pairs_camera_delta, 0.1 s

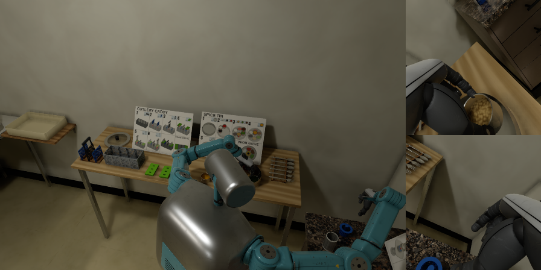R 697 318 1194, -14 76 64, 44 -53 72, 39, tips 15 9 124, 15 84 126, 6 44 74. L 244 222 1547, 2 82 58, -97 -13 21, 33, tips 15 -14 125, 16 -80 125, 6 -44 63. Base. Camera 1194, -2 -81 -59

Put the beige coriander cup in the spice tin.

R: position x=+0 y=+0 z=+0 grip=+1 thumb thumb_x=+0 thumb_y=-1 thumb_z=+0 index index_x=+0 index_y=+1 index_z=+0 middle middle_x=+0 middle_y=+0 middle_z=+0 | L: position x=+0 y=+4 z=+4 rotation rx=+0.7 ry=+0.4 rz=+0.2 grip=-15 thumb thumb_x=+2 thumb_y=-12 thumb_z=-1 index index_x=+1 index_y=+12 index_z=-1 middle middle_x=+0 middle_y=+0 middle_z=+0
